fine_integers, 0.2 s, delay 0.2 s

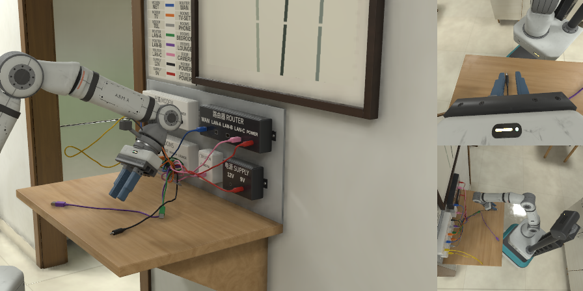R 426 154 94, -44 -51 -74, -75 66 0, 23. Base. Camera 754 -1305 564, -6 97 -23, 100 6 0
42593,15388,9365,10016,-22250,3914,2274,0,0,0

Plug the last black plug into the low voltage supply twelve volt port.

43478,14505,6938,10080,-22259,3946,2274,2,5,-3
